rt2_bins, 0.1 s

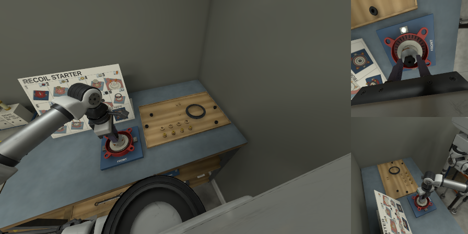R 600 133 106, 1 -1 -100, -100 2 -1, 36. Base. Camera 243 -25 569, 61 -21 -76, -32 -95 0

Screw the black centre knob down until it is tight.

0 128 127 128 127 128 168 172 128 128 128
